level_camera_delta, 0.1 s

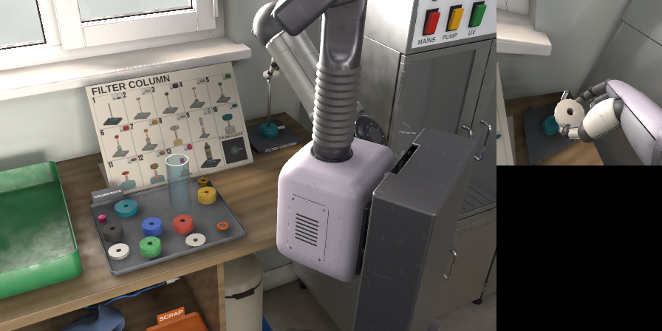R 68 559 1404, -39 91 18, 42 0 91, 27, tips 13 12 104, 13 66 105, 5 38 53, -9 36 47. Base. Camera 811, 0 53 85, 100 1 0

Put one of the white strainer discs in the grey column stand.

R499498515500500500485t501515497i501485497m500500501r500500500 B500500500
